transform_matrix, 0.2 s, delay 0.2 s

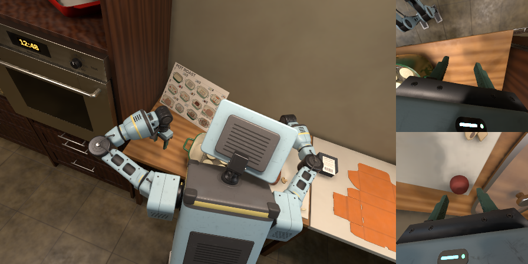R 691 -352 920, 25 8 -97, -30 95 0, 66. L 380 329 1031, -6 4 -100, 56 83 0, 60. Base. Camera -362 202 2081, 63 -5 -77, 11 -98 15
right matrix: -0.921 -0.302 0.247 0.691 -0.293 0.953 0.075 -0.352 -0.259 -0.003 -0.966 0.920; gripper: 0.066
left matrix: -0.829 0.557 -0.061 0.380 0.555 0.831 0.038 0.329 0.072 -0.003 -0.997 1.031; gripper: 0.060
base: 0.000 0.000 0.000

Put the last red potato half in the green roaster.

right matrix: -0.921 -0.302 0.246 0.688 -0.292 0.953 0.078 -0.354 -0.258 0.000 -0.966 0.887; gripper: 0.060
left matrix: -0.829 0.557 -0.062 0.380 0.555 0.831 0.038 0.329 0.072 -0.002 -0.997 1.031
